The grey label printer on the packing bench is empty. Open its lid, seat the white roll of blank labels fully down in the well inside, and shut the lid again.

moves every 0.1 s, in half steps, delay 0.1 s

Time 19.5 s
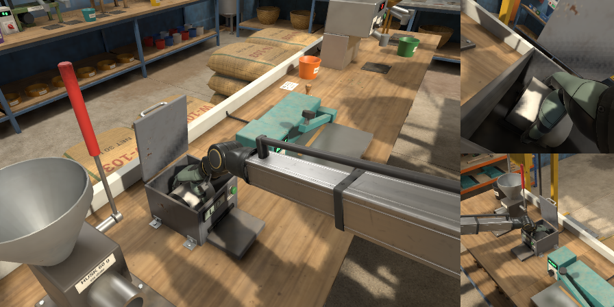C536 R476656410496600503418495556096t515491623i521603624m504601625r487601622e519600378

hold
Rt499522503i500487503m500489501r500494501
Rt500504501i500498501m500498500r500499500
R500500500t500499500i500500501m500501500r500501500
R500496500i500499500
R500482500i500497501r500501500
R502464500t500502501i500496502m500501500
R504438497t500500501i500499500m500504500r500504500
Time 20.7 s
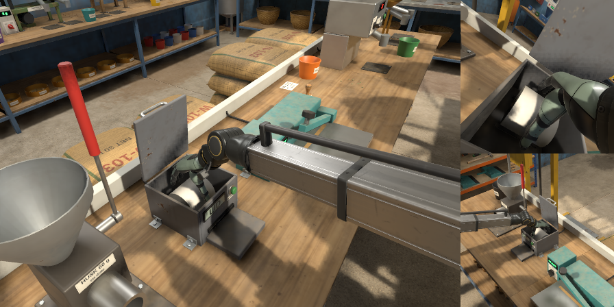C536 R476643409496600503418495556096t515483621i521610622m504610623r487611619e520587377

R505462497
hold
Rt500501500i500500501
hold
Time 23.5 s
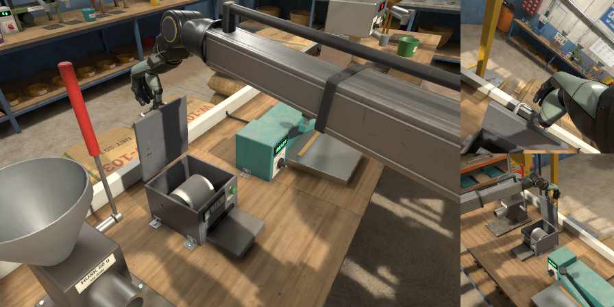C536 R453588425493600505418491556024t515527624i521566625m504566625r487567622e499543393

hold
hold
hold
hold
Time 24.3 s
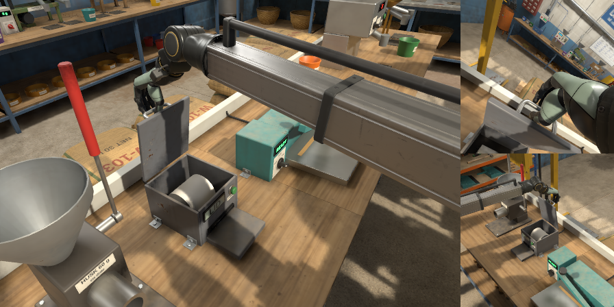C536 R457593423492600505418491556015t515532624i521563625m504563625r487563622e502546390

R589520438503500504500t500503500i500496500m500496500r500495500
R593528436t500504500i500496500m500496500r500495500
R591538436503500504500t500504500i500496500m500496500r500495500
R589550438503500504500t500504500i500496500m500496500r500495500
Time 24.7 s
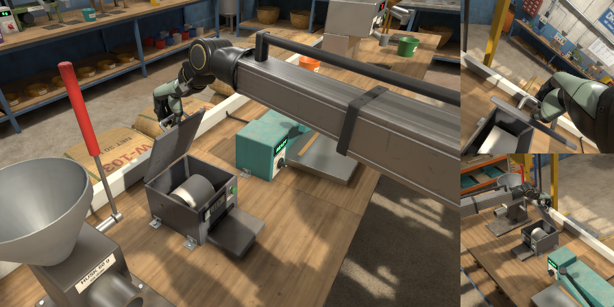C536 R471597414491599507418488556007t515536624i521558625m504558625r487557622e517550379

R584562442503500504500t500504500i500495500m500496500r500495500
R579570447501500504500t499504500i500495500m500495500r500495500
R572580452501500504500t499504500i500495500m500495500
R562588456503500504500t500501500i500499500m500499500
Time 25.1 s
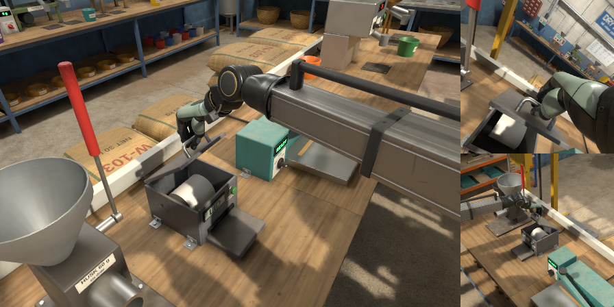C536 R483608405488599508418486556000t515541625i521553626m504553625r487551622e530560370

R551592463503500504500t501506498i500496498m500499499
R543588471t501511496i499493498m500498499
R530576479t501512496i499493498m500497499r500498500
R522562487500500502500t501503499i500497499m500499500r501500500
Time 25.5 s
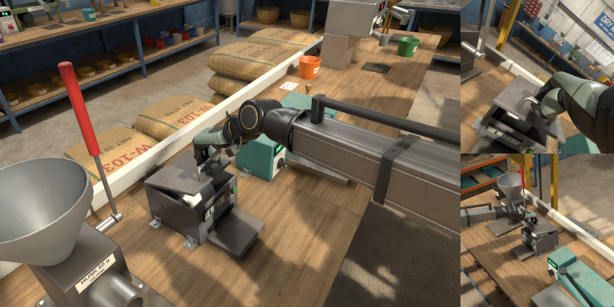C536 R491622400487599509419484556000t515543624i521553626m504551624r487550622e538573364

R513546493t501507498i500494498m500499500r500496500
R505536497t502510496i500492497m500498499r500497500
R502532500
R500530500r501497499
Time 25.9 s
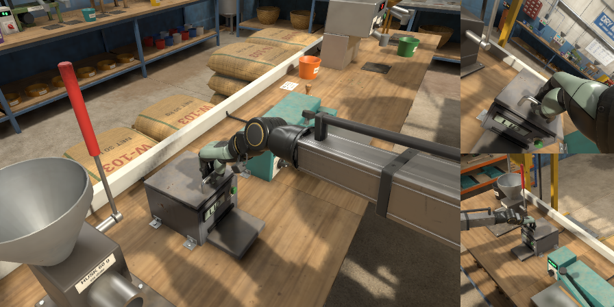C536 R492629399486599509419483556000t515544623i522552626m504551624r487547622e540579363

R498530500
R498532500t501509497r500503499
R496530503r500499499
Rr499500500
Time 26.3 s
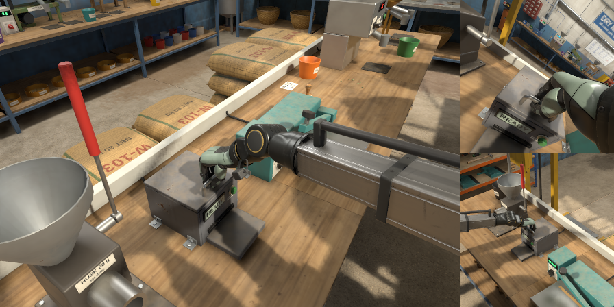C536 R492631398485598510419483556000t515546623i522553626m504551624r488547621e540582363

Rm501498499r500501500
Ri498492497r500500501
hold
hold
R496504503t501503499i499495498m500501500r500503500
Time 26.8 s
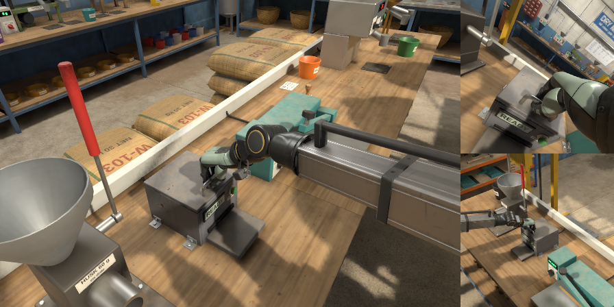C536 R493631398485598510419482556000t514547622i521553626m504551625r488547622e540582363

R496492503t501487503i500510501m499514502r499514502
R498484502t501469503i501523501m500526502r498531501
R500478500t501467502i501529499m500528500r499533500
R504468497t500465500i500521499r501522498
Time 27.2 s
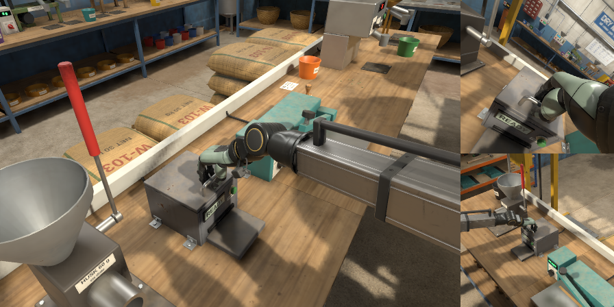C536 R492630399486599509419483556035t515524625i522574627m504575627r486574623e540580363

R505454497t500478498i499511499m500510499r502511498
R511430494t500493499r501504499
R516410490t500501500m500502500
R523394485500500498500t500504501
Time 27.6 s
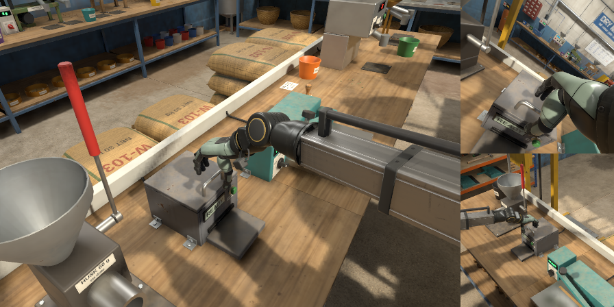C536 R494620398486599509419483556063t515506624i521584626m504585626r488585621e541572362

R528388480499500496500
R532390477497500495500t500501500
R532398477497500495500
R530414479497500495500
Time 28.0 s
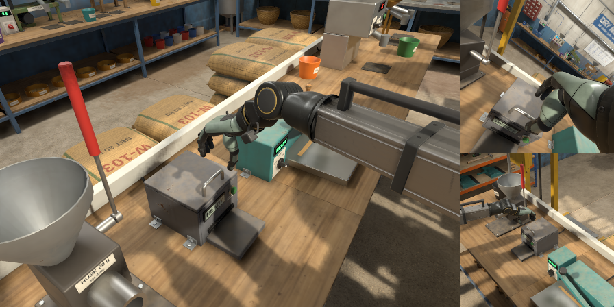C536 R498603394488599508418485556061t515509625i521585626m504585625r488585621e545557359

R525430483497500496500
R518454488
R509476494498500498500
hold
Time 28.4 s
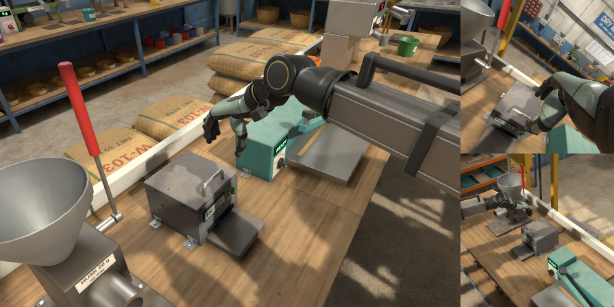C536 R502595392490599507418487556061t515509624i521585626m504585625r488585621e548549357

hold
hold
hold
hold
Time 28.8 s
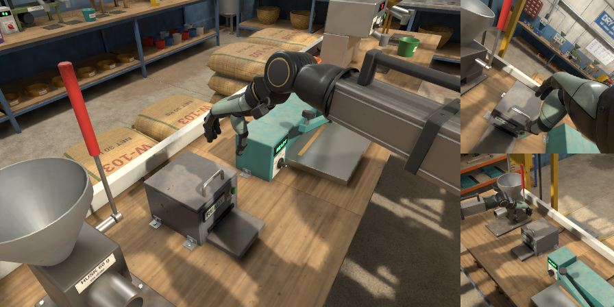C536 R502594392490599507418488556061t515509624i521585626m504585625r488585621e547548357

hold
hold
hold
hold
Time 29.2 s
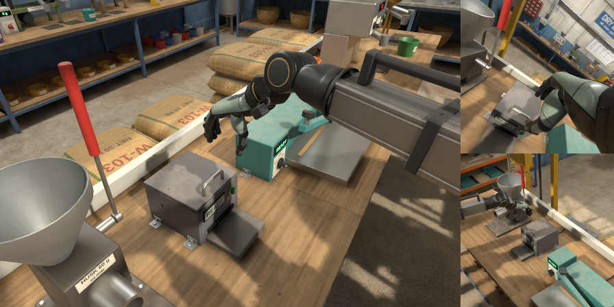C536 R502594392490599507418488556061t515509624i521585626m504585625r488585621e547548357

done
